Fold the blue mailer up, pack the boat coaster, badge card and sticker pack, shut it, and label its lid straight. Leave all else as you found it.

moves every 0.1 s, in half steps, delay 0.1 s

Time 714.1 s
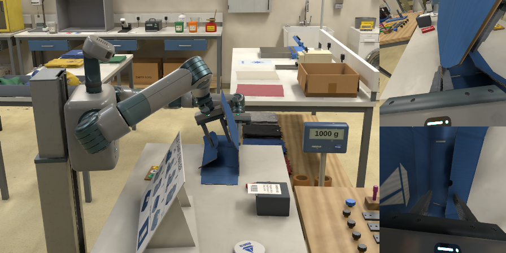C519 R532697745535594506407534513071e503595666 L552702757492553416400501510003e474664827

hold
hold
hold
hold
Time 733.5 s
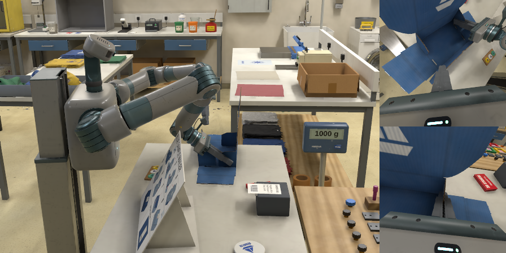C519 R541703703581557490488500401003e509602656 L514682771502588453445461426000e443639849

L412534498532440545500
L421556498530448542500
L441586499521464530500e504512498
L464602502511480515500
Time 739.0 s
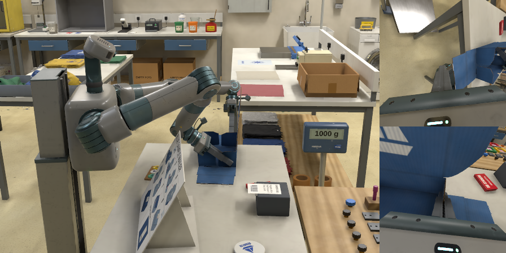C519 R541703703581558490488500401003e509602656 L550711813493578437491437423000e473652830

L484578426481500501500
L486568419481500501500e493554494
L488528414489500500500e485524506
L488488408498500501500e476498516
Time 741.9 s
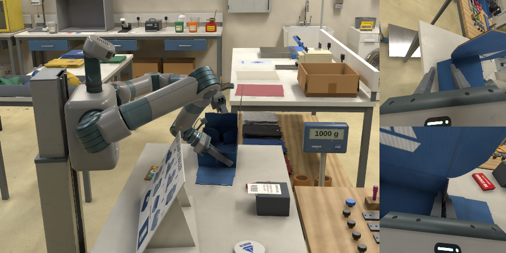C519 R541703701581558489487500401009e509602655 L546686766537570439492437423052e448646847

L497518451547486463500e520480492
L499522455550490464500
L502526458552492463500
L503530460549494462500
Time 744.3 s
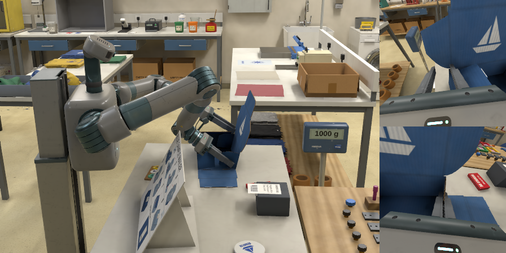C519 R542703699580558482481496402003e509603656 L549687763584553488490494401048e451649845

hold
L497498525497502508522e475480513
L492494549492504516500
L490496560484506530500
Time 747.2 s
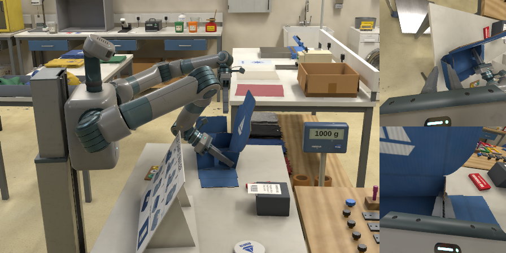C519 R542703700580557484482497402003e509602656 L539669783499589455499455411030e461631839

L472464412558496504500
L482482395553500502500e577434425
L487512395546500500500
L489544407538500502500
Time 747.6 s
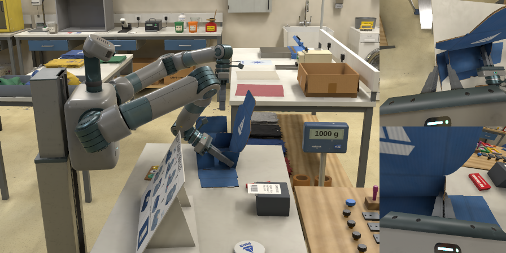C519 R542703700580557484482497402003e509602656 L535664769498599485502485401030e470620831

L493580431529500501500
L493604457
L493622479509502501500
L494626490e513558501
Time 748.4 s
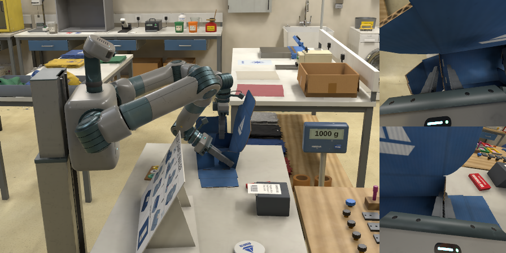C519 R542703700580557484482497402003e509603656 L533695758497600502502502400030e481627822

hold
hold
hold
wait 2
L497498499500500500470
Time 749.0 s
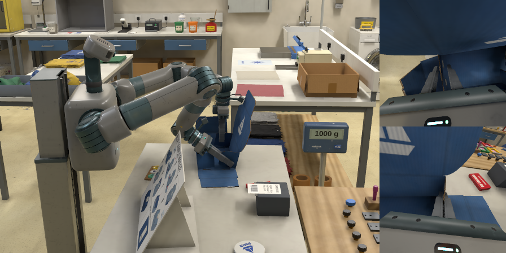C519 R542703700580557484482497402003e509603656 L533697758497600502502502400030e481629822

hold
hold
hold
L498500496502500499500
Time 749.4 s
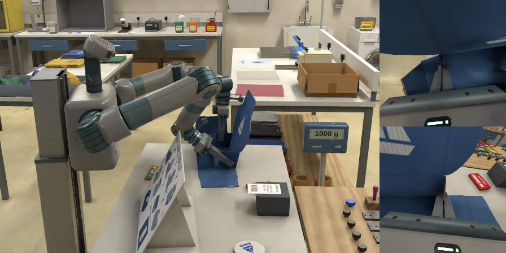C519 R542703700580557484482497402003e509603656 L533697758497600501502502400002e481629823

hold
hold
hold
R499498498500500500500
hold
hold
hold
R497498499500500500500
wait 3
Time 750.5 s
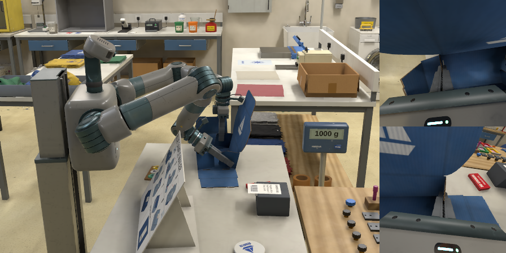C519 R542703699580557483482496402003e509602656 L533697758497600502503502400002e481629822

R499498498502500499512
hold
hold
hold
hold
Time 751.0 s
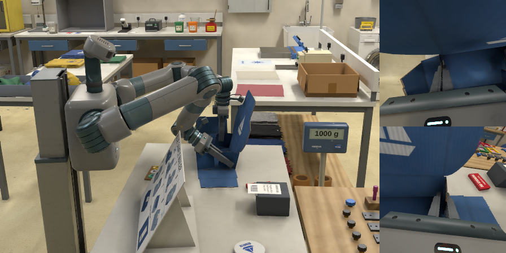C519 R542703699580557483482496402015e509602656 L533697758497600502502502400002e481629822

L496500500501500493500
R497498499 L493502499502500484500
L490504498501502476500
L488506498502502473500
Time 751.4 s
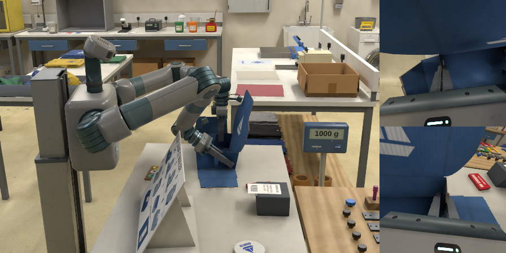C519 R542703699580557483482497402015e509602656 L532698758501600502503502400002e480629824

L488508498502502473500
L491508499503500475500
L493504499501500482500
hold
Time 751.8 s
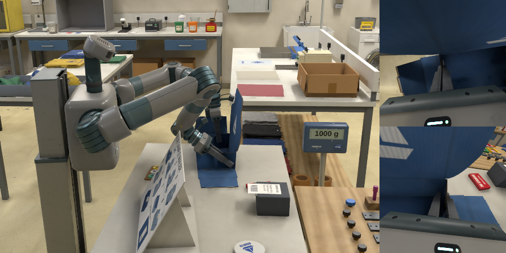C519 R541702700580558483482496402015e509602656 L531699758516599502502501400002e475630828

hold
hold
hold
R499500498499500498486
hold
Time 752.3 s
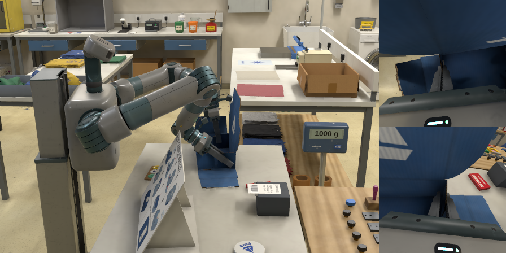C519 R541702700580558483482497402015e509602656 L531699758518598502502501400002e474631829

hold
R499500498
hold
R498504501500498500500
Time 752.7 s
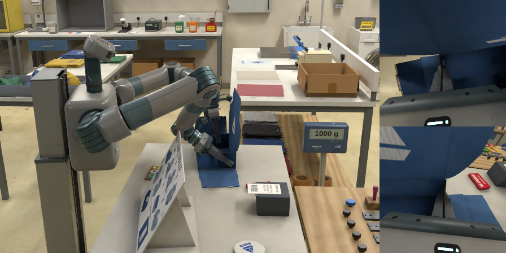C519 R542702699580557483482497402003e509602656 L531699758518598502503501400002e474631829

R498508501
hold
hold
hold
L501498497501502497528
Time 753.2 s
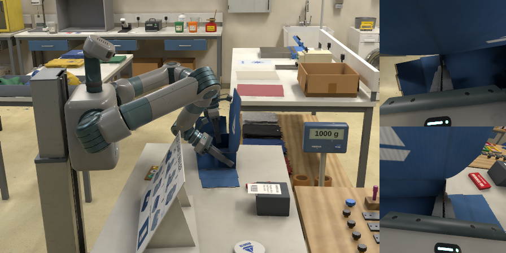C519 R542703699580558484481498402003e509603655 L531699758518598502503501400002e474631829

hold
hold
L499498498502500499500
L495484498
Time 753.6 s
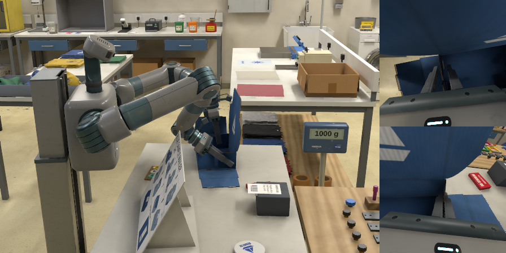C519 R542703699580558484481498402003e509603656 L531699758519598502502502400030e474631829

L488446496
L483408496500500500500
L485382500497500503500e488440498
L490374502495500509500
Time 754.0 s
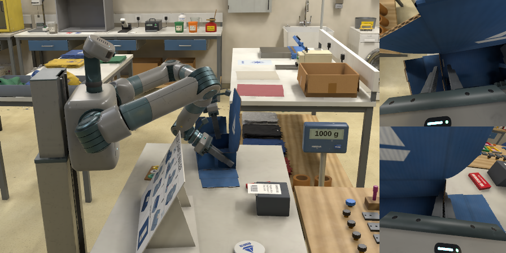C519 R542703699580558484481498402003e509603656 L529691758519598502502502400030e474628829

L499370507490500513500
L506380519485500517500
L510400544474500515500
L510428572464500513500
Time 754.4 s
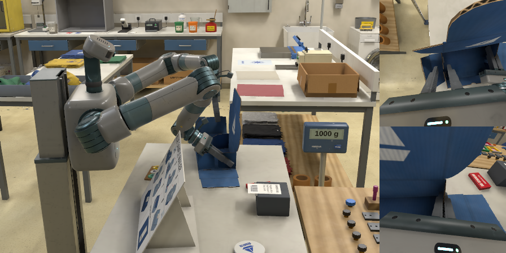C519 R542703699580558484481498402003e509603656 L529671760512599496502496400030e471618829

L508458596457500507500
L507488605454500504500
L507516599448500500500
L510540582441498499500e417570556
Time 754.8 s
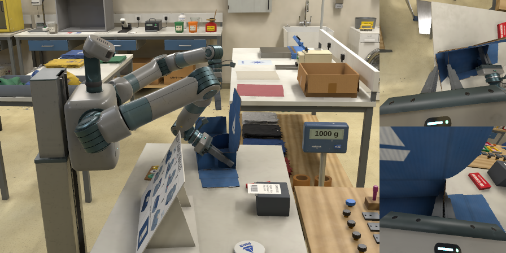C519 R542703699580558484481498402003e509603656 L531664775507596473503473404030e461622838

L512564554438496498500
L512584530436496496500
L514598512435496495500
L513590505442496496500
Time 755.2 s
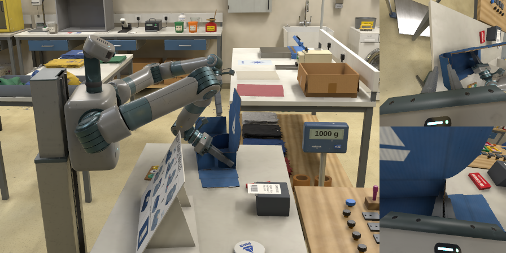C519 R542703699580558484481498402003e509603655 L533675783508581441503441419030e448634846

L510562504462496496500
hold
L499508498493498499500
hold
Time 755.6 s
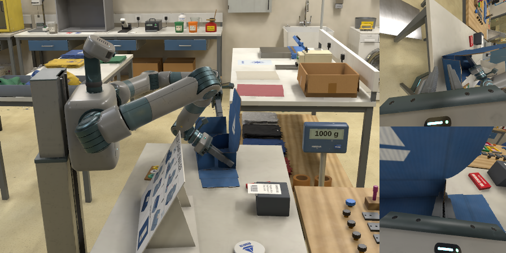C519 R542703699580558484481498402003e509603655 L534685784510566426504425434030e444644848

hold
L499498498500500500540
hold
hold
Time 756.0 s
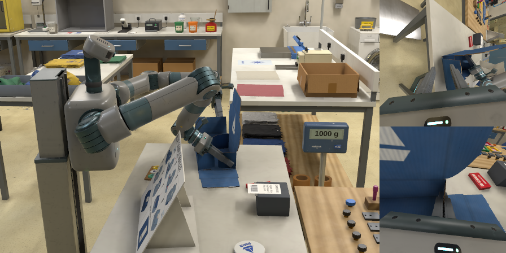C519 R542703699580558484481498402003e509603655 L534685784510566425504425434063e443645848

hold
L498500496
L498504475501498497500
L500512448
L500514426500494496500e502502499
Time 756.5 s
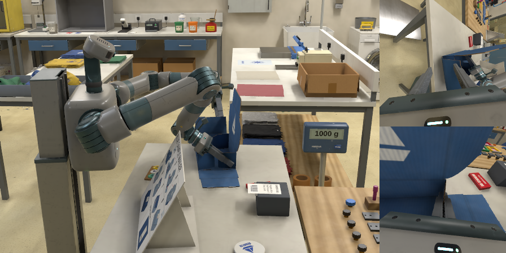C519 R542703699580558484481498402003e509603655 L534685783511566425504425434070e443645848

L501514415501490493500
L502506412504486488500
L504498412506482482500
L505490413514476477500
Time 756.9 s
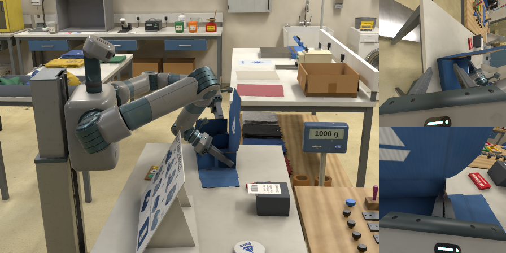C519 R542703699580558484481498402003e509603655 L535688771516566427504425434070e443645848

L505486418521472472500
L504484438518478475500
L502486462
hold
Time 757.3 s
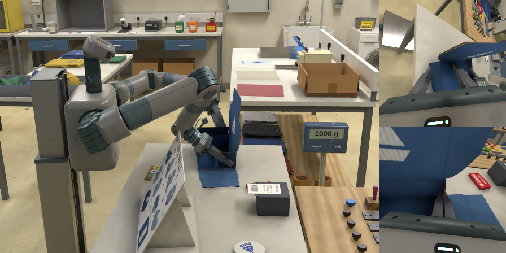C519 R542703699580558484481498402003e509603655 L536687758535569437504431427070e442643849

L500496494
hold
hold
L499504492516492491490
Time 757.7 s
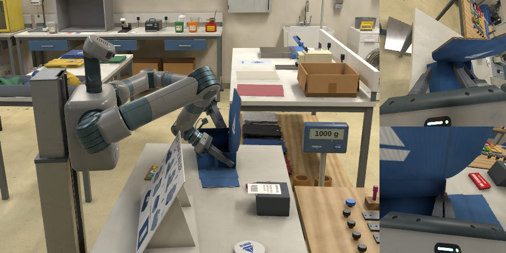C519 R542703699580558484481498402003e509603655 L536686757538569438503432427070e442642849

L499508487532486482500
L499510483546482474500
L502512484551482472500e543476484
L505512487552486470500
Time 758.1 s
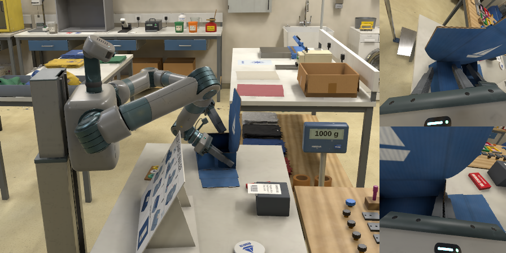C519 R542703699580558484481498402003e509603655 L536687755548574453503445416060e444640848

L507512491554488469500
L506516493553490467500
L507518495553490467500
L506526500553492465500
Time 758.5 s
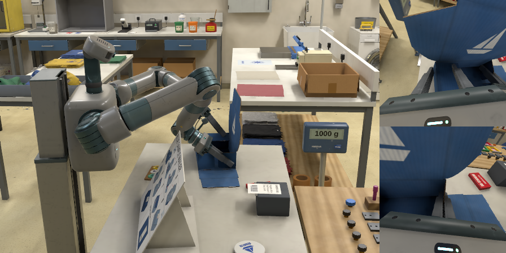C519 R542703699580558484481498402003e509603655 L536690754564574480502472404060e454638844

L509532507549494462500
L510544520539496464500
L511552532528498469500
L508542529518500480500
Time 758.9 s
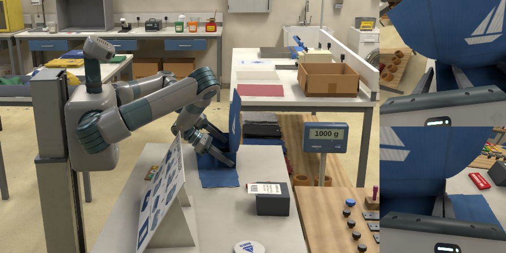C519 R542703699580558484481498402003e509603655 L538696755578562499502496400061e464643837

L504526520511500489500
hold
hold
hold
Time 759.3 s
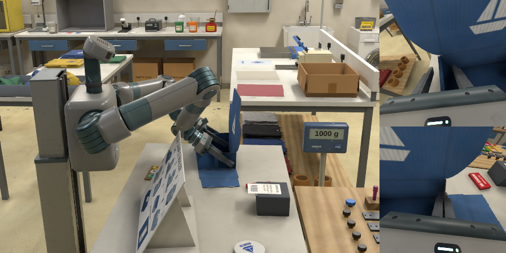C519 R542703699580558484481498402003e509603655 L539700758582557503502502400061e463649838

hold
L499500498501500502460
L499500498500500500460
L499498498500500500460
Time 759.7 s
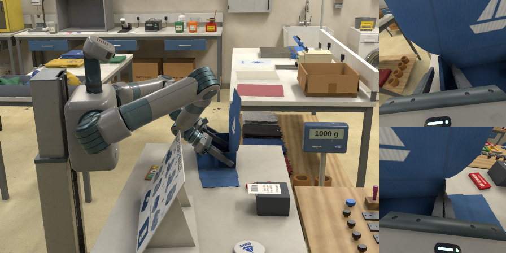C519 R542703700580558484482498402003e509603655 L539700758582557503502502400041e463649838

L500498506502498499473
hold
hold
hold
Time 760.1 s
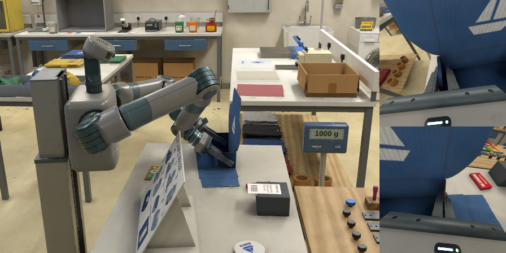C519 R542703700580558485482498402003e509603655 L539700758582557502502500400019e463649838

hold
hold
hold
hold
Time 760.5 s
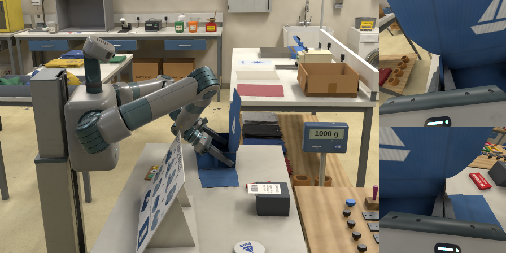C519 R541703700580558484482498402003e509603655 L539700759582557504503501400009e463649838

hold
L500510494502502499497
L500518494e501504502
L500526494
L500534494501502502507
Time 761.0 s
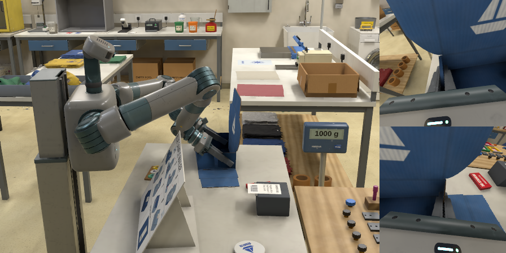C519 R541703700580558484482498402003e509603655 L539700759582556504503502400010e463649838

L498540494
L500536496
L502534495
L505530496
